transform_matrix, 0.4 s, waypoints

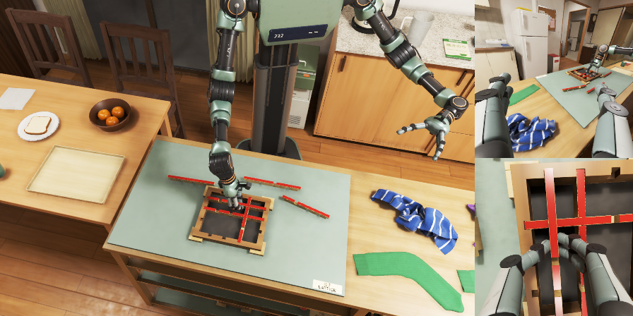R 591 -306 42, 17 24 -95, 91 -40 6, 6, tips 0 -11 145, 12 12 147, -12 12 146. L 591 347 282, 52 -85 -11, -85 -52 1, 126, tips 0 75 145, 12 -74 147, -12 -74 147. Base. Camera 1304 -434 1290, -60 10 -80, 17 99 0
right matrix: 0.370 0.913 0.174 0.591 0.882 -0.404 0.245 -0.306 0.294 0.063 -0.954 0.042; gripper: 0.006; thumb: 0.000 -0.011 0.145; index: 0.012 0.012 0.147; middle: -0.012 0.012 0.146
left matrix: 0.065 -0.853 0.518 0.591 -0.090 -0.521 -0.849 0.347 0.994 0.008 -0.110 0.282; gripper: 0.126; thumb: 0.000 0.075 0.145; index: 0.012 -0.074 0.147; middle: -0.012 -0.074 0.147
base: 0.000 0.000 0.000

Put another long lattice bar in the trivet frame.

right matrix: 0.374 0.914 0.160 0.591 0.883 -0.403 0.241 -0.305 0.285 0.051 -0.957 0.038; gripper: 0.000; thumb: 0.000 -0.006 0.143; index: 0.012 0.007 0.145; middle: -0.012 0.007 0.144
left matrix: 0.063 -0.853 0.518 0.591 -0.090 -0.522 -0.848 0.347 0.994 0.007 -0.110 0.282
